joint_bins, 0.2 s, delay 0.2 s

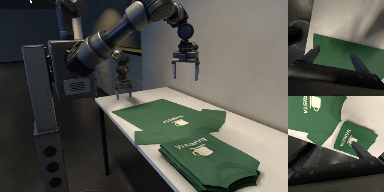R joints 135 38 -130 99 -75 32 -72, 519 -356 346, 0 0 -100, 58 -82 0, 97. L joints 99 42 -119 122 -67 -7 87, 427 290 101, 0 0 -100, 98 18 0, 97. Torso joints 764. Base. Camera -78 -1207 555, 39 88 -28, 91 -42 -4

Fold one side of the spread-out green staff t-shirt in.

118 129 132 129 131 120 158 218 127 127 128 127 129 127 128 218 128 128 128 128
